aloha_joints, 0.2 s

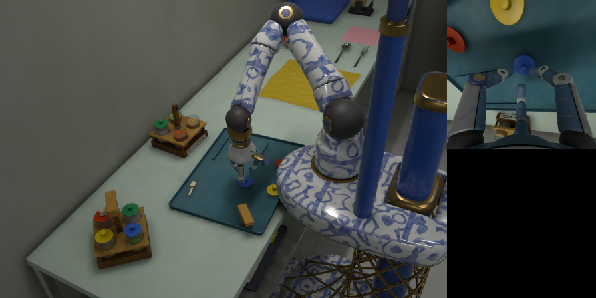R joints -141 -53 -111 140 -82 59 43, 348 62 878, 6 -17 -98, 65 75 -9, 32, tips 0 -25 147, 21 12 147, -21 12 147. Torso joints 577. Base. Camera -220 1063 1927, 42 -65 -63, -87 -49 -7
[-2.466, -0.920, -1.946, 2.448, -1.423, 1.032, 0.744, 0.23, 0.000, -0.025, 0.147, 0.021, 0.012, 0.147, -0.021, 0.012, 0.147, 0.577, 0.000, 0.000, 0.000]

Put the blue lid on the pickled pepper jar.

[-2.484, -0.939, -1.974, 2.445, -1.454, 1.027, 0.763, 0.23, 0.000, -0.025, 0.147, 0.021, 0.012, 0.147, -0.020, 0.012, 0.147, 0.577, 0.000, 0.000, 0.000]
